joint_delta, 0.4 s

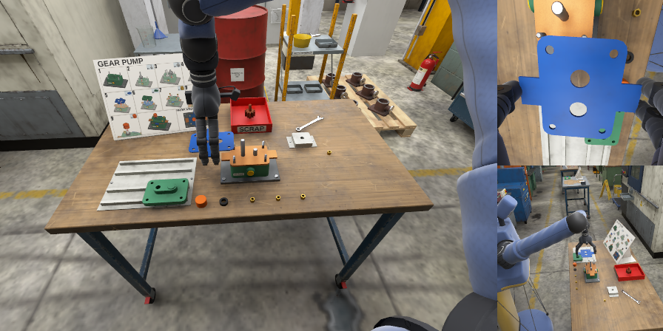R joints 122 23 -113 113 -68 23 7, 675 -27 164, 0 1 -100, -99 15 0, 135, tips 0 -81 177, 15 76 178, -15 77 178. Torso joints 647. Base. Head -12 45. Camera 136 -21 586, 69 -15 -71, -21 -98 0

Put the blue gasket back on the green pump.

R519587459517484494417485t500508502i500494501m500494501 T501 B500500500
